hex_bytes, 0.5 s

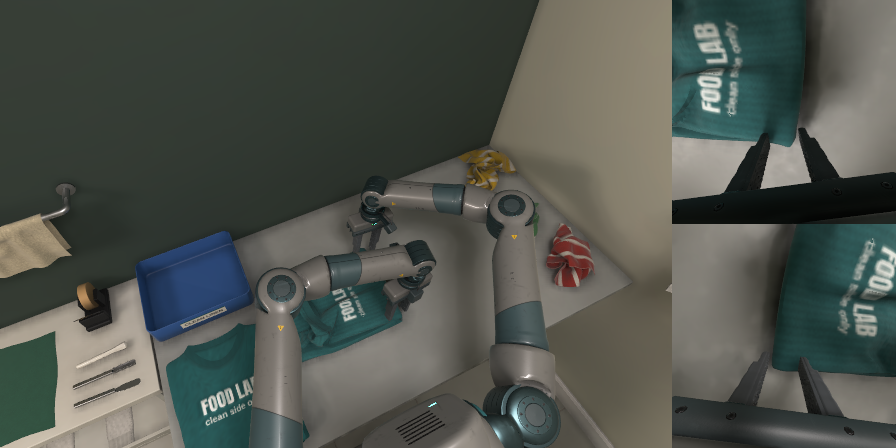R 51 1073 719, -11 99 -5, -90 -12 -42, 47. L 135 1074 506, -11 99 -5, 83 12 54, 47. Base. Camera 1119, -3 79 61, 100 4 0

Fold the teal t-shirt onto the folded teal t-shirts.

8057FD8BB800800800A1D8228098B8800800800A2D800800800
